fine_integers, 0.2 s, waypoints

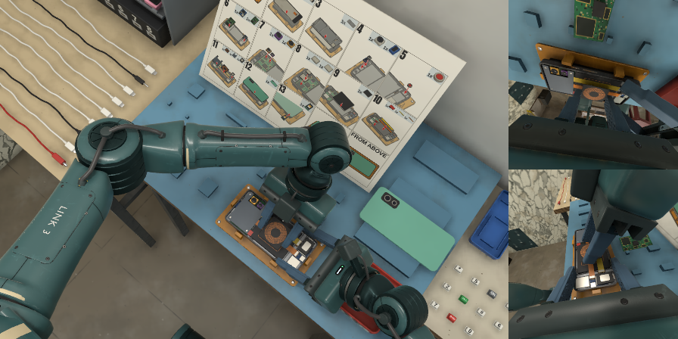R 429 75 42, 1 84 -55, 100 0 2, 64. L 429 120 52, -50 0 -87, -1 -100 0, 43. Base. Camera 260 39 861, 27 21 -94, 63 -78 1
42949,7487,4224,-16211,-16286,-8946,6391,42903,12045,5188,-30329,86,8127,4301,0,0,0

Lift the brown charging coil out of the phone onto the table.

42792,7309,2934,-16517,-16498,-8581,6369,42957,14756,5248,-30279,68,8148,3729,-35,11,-1
